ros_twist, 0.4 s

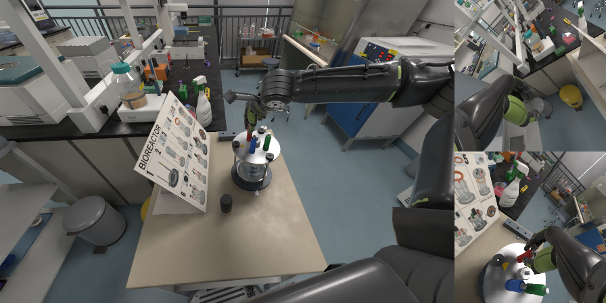R 518 -215 226, 3 2 -100, 98 -18 3, 11, tips 15 34 124, 24 59 125, 6 61 125, -10 43 56, -22 42 51. L 423 386 425, 0 1 -100, -100 0 0, 32, tips 15 -23 124, 21 -71 125, 4 -70 125, -12 -71 121, -27 -72 109. Base. Head -15 46. Camera 99 -20 581, 67 -18 -72, -26 -97 0

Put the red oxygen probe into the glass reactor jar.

right_twist: {linear: {x: 0.000, y: -0.001, z: 0.001}, angular: {x: 0.00, y: 0.00, z: 0.00}}
right_gripper: {position: 0.025}
right_thumb: {thumb_x: -0.003, thumb_y: -0.043, thumb_z: 0.006}
right_index: {index_x: 0.002, index_y: 0.028, index_z: 0.002}
right_middle: {middle_x: 0.000, middle_y: 0.033, middle_z: 0.004}
right_ring: {ring_x: 0.000, ring_y: -0.003, ring_z: 0.005}
right_little: {little_x: -0.001, little_y: -0.002, little_z: 0.002}
left_twist: {linear: {x: 0.002, y: 0.000, z: -0.001}, angular: {x: 0.00, y: 0.00, z: 0.00}}
left_gripper: {position: 0.032}
left_thumb: {thumb_x: 0.000, thumb_y: 0.000, thumb_z: 0.000}
left_index: {index_x: 0.000, index_y: 0.000, index_z: 0.000}
left_middle: {middle_x: 0.000, middle_y: 0.000, middle_z: 0.000}
left_ring: {ring_x: 0.000, ring_y: 0.000, ring_z: 0.000}
left_little: {little_x: 0.000, little_y: 0.000, little_z: 0.000}
cmd_vel: {linear: {x: 0.000, y: 0.000}, angular: {z: 0.000}}
head: {pan: 0.00, tilt: 0.00}
